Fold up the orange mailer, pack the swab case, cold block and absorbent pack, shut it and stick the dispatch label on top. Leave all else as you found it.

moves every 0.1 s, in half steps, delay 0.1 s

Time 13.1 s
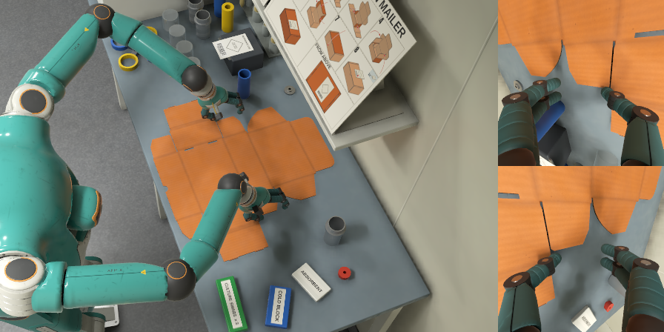C558 R532905460549585519580448531059t500461645i512538647m488538647e473843382 L499906548539590518412543477060t500539646i512462646m488462646e412829568

R465506465 L462504471491488496500
R466506466 L463504473492490498500
R478506478 L476506484495494499500
hold
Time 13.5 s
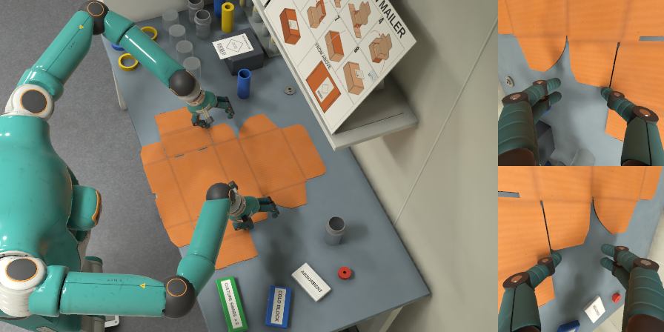C558 R525905454549585519580448531059t500462645i512538647m488538647e473843373 L492905542540590516416543469060t500539646i512462646m488462646e408828570

hold
Rt500493501 Lt500505500
R497504499498500501500 L499502498498498501500
R489490504498496501500 L504490495498492501500
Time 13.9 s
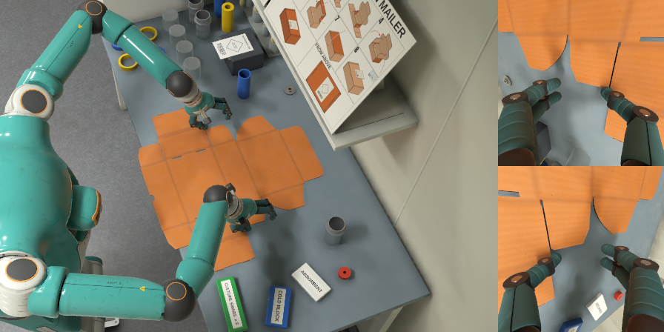C558 R524905454548586519580448531059t500461646i512538647m488538647e473843374 L492906542540590515416543467060t500539646i512462646m488462646e408828570

R474476511498492501500 L511476491497482502500
R445468521499486503500 L518474483491466505500
R415472529498478504500t500503500e502478499 L519484477487450510500t500498500
R401480533496476505500t500505499e502480503 L522490473486442513500t500496499
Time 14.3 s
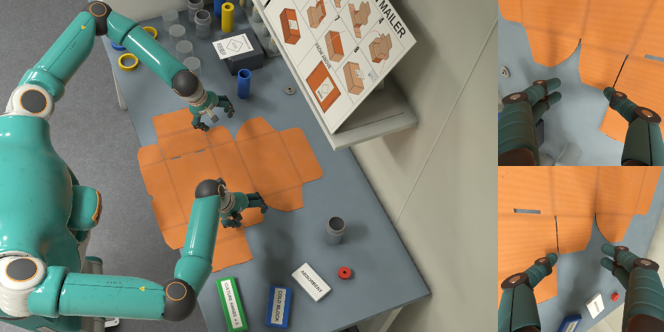C558 R513899458545587523577450540065t500456646i512538647m488538647e473839373 L495901539532593518425537446064t500543646i512462646m488462646e415828567

R401482533496476505500t500505499e502484508 L523490472485440511500
R402480534497474506500e503486512 L522490471485442511500t500497500
R400482531497474506500e501488518 L522490473485442511500
R398494520495480507500t500501500e499494519 L523490472485442511500
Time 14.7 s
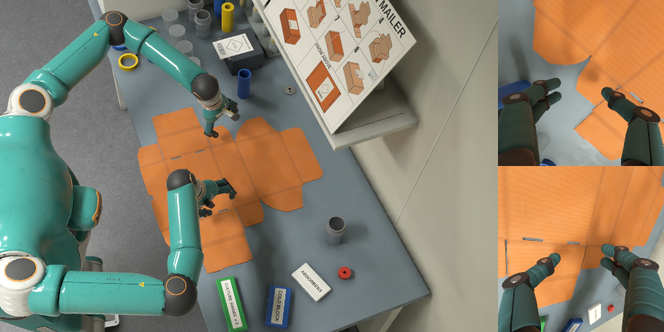C558 R491895465537588528570453555060t500460645i512538647m488538647e473836375 L499899533516597518453524415060t500539645i512462646m488462646e426831560

R400508508493486509500e500502521 L523490472485442511500
R398522497492490510500e500510521 L522492473486442513500
R397528491490492511500e500514523 L522492473486442513500
R402528490490494511500e497516527 L522490473485442511500
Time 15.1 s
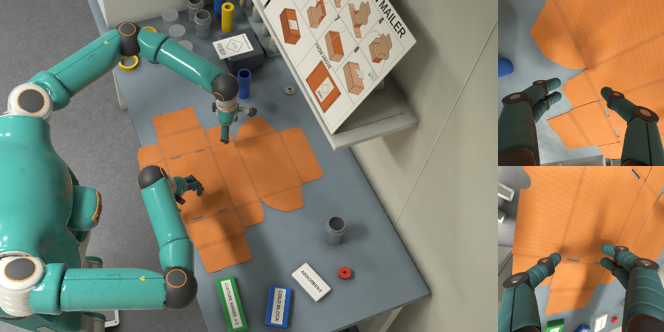C558 R469898466529592526567461563059t500461645i512538647m488538647e473837380 L504897527501599511493512401060t500539646i512462646m488462646e435832552

R412534492492496510500e497524527 L520496474485442511500
R440548496502500499500e495536519 L521502472486446513500
R469554499509504492500 L523510468489454516500
R487536501508504493500 L523524464493474520500
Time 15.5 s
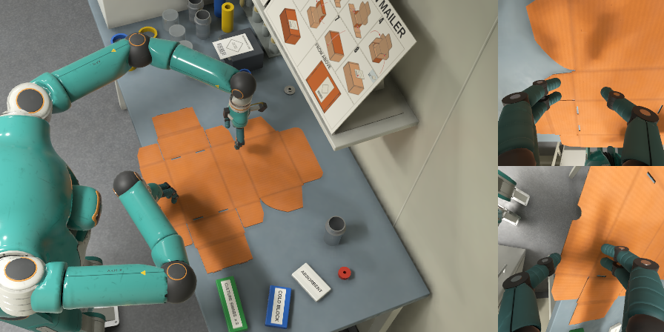C558 R455907465529592526567461563059t500461645i512538647m488538647e472844384 L508897521489599499532503405060t500539646i512462646m488462646e443835543

L521536460494490522500
R501502502502500499500 L519542461495498524500
L513532471498500517500
L505516485
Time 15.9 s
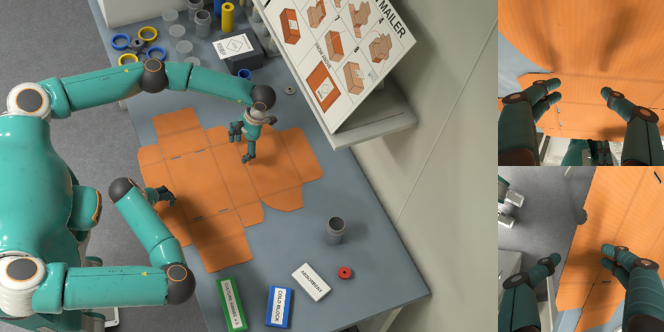C558 R455909465530591528567459562059t500461645i512538647m488538647e472846384 L511904513475597495535504407060t500539646i512462646m488462646e451839528

R500498500 L502504499
L499502503500500500500
R500500500
hold
